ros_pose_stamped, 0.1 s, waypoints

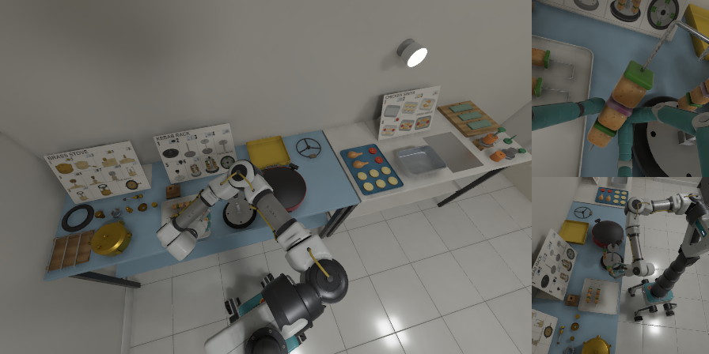R 547 8 134, 61 -42 -67, -59 -81 -4, 18, tips 0 -24 199, 6 9 196, -6 9 196. Base. Camera 40 -37 1130, 46 -27 -85, -50 -86 0
pose: {position: {x: 0.5473, y: 0.0075, z: 0.1343}, orientation: {x: 0.867, y: -0.292, z: 0.389, w: 0.110}}
gripper: {position: 0.0179}
thumb: {thumb_x: 0.0000, thumb_y: -0.0241, thumb_z: 0.1991}
index: {index_x: 0.0062, index_y: 0.0092, index_z: 0.1960}
middle: {middle_x: -0.0055, middle_y: 0.0093, middle_z: 0.1962}
base: {forward: 0.0000, left: 0.0000, turn_left: 0.000}

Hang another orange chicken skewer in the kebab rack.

pose: {position: {x: 0.5382, y: -0.0144, z: 0.1438}, orientation: {x: 0.847, y: -0.198, z: 0.484, w: 0.090}}
gripper: {position: 0.0029}
thumb: {thumb_x: 0.0000, thumb_y: -0.0077, thumb_z: 0.1942}
index: {index_x: 0.0002, index_y: -0.0017, index_z: 0.1920}
middle: {middle_x: 0.0010, middle_y: -0.0032, middle_z: 0.1922}
base: {forward: -0.0001, left: -0.0003, turn_left: 0.000}
